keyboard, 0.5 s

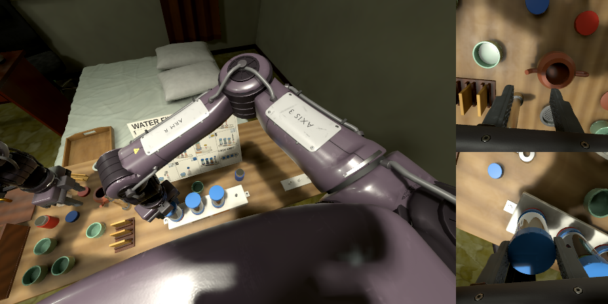R -200 560 132, 0 100 0, 64 0 77, 52. L -520 551 171, 0 100 0, -31 0 95, 44. Base. Camera 1482, 0 84 54, 100 0 0

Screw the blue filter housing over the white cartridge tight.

R> e61 x4
